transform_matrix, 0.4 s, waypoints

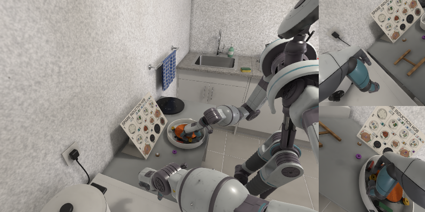R 450 18 827, 1 -3 -100, 99 10 1, 15, tips 24 34 133, 26 83 136, 9 54 87. L 522 500 955, 1 0 -100, -95 31 -1, 50, tips 21 -10 153, 21 -106 155, 8 -54 93. Base. Camera 301 879 1702, 33 -76 -56, -93 -37 -4
right matrix: -0.101 0.995 0.015 0.450 0.994 0.102 -0.031 0.018 -0.033 0.012 -0.999 0.827; gripper: 0.015; thumb: 0.024 0.034 0.133; index: 0.026 0.083 0.136; middle: 0.009 0.054 0.087
left matrix: -0.306 -0.952 0.006 0.522 -0.952 0.306 0.001 0.500 -0.003 -0.006 -1.000 0.955; gripper: 0.050; thumb: 0.021 -0.010 0.153; index: 0.021 -0.106 0.155; middle: 0.008 -0.054 0.093
base: 0.000 0.000 0.000

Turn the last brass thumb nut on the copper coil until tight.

right matrix: -0.830 0.558 0.005 0.451 0.558 0.830 -0.011 0.021 -0.010 -0.007 -1.000 0.827; thumb: 0.024 0.033 0.133; index: 0.026 0.083 0.135; middle: 0.009 0.054 0.091
left matrix: -0.306 -0.952 0.006 0.522 -0.952 0.306 0.000 0.501 -0.002 -0.006 -1.000 0.955; gripper: 0.049; middle: 0.008 -0.054 0.092
